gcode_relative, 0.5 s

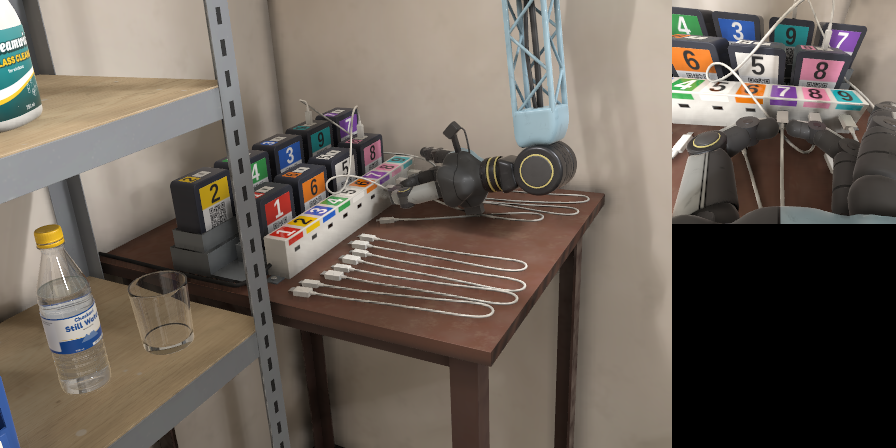R 653 -330 44, 96 -12 -24, -12 -99 3, 8, tips 0 -19 158, 30 119 162, 0 13 161, -30 125 156. Base. Camera 191 823 484, 43 -82 -37, -90 -43 -9

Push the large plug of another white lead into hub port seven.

G91 G1 X7.1 Y-0.4 Z-0.1 A-0.1 B-0.6 C0.3 S0.0
M100 (index) 0.0 -1.9 1.4
